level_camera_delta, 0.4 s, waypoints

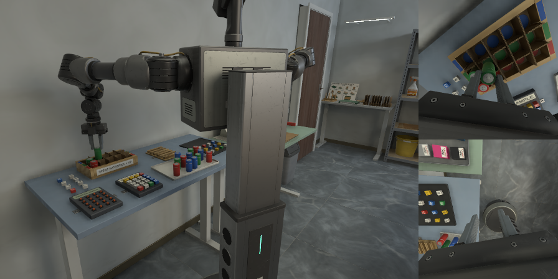R 282 325 1455, -1 100 0, 91 0 -41, 42. L -563 416 1208, 0 100 0, 100 0 7, 32. Base. Camera 545, 0 30 96, 100 -1 0

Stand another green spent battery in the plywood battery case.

R500500500 L499547500500500500488 B500500500
